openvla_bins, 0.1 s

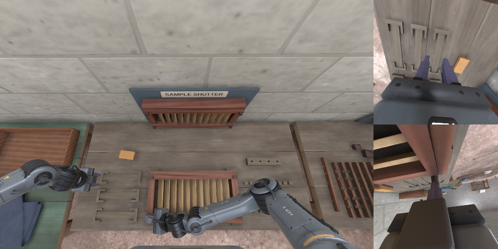R -186 453 739, -73 25 63, 0 93 -36, 0. L -435 266 725, -2 36 93, 0 -93 36, 32. Base. Head 0 69. Camera 943, 0 -36 -93

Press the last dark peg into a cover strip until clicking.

131 124 116 128 128 128 30 128 128 128 128 128 128 87 128 128 128 128 128
